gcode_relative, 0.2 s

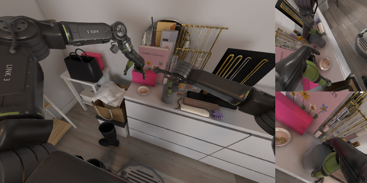R 570 -13 92, -1 0 -100, 100 1 -1, 87, tips 15 -5 124, 21 98 126, 4 97 126, -13 92 122, -27 90 109. L 522 193 179, -2 16 -99, -18 97 16, 63, tips 15 6 124, 15 -102 125, 7 -43 74, -10 -40 66, -21 -39 60. Camera 99 28 518, 66 23 -72, 33 -94 0

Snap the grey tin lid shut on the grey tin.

T1 G91 G1 X-0.4 Y-0.3 Z2.4 A0.0 B0.0 C0.0 S88.3
T1 M100 (thumb) -0.2 -1.4 -0.8
T1 M100 (index) 0.1 2.5 -0.1
T1 M100 (middle) 0.0 1.3 -0.7
T1 M100 (ring) 0.1 1.1 -0.2
T2 G91 G1 X0.0 Y-0.1 Z0.0 A0.0 B0.0 C0.0 S70.9
T2 M100 (index) -0.2 -2.1 -1.2
